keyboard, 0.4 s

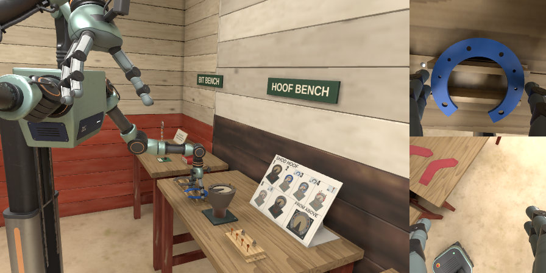R -143 40 441, 34 88 -33, -52 -12 -84, 126, tips 0 -75 146, 12 74 147, -12 74 147. L -16 634 1405, 0 100 0, 45 0 -89, 126, tips 0 75 145, 12 -74 147, -12 -74 147. Base. Camera 675, 1 22 97, 100 -4 0

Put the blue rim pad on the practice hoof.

L> d1 f1 x3 thumb 0 -5 0 index 0 5 0 middle 0 5 0
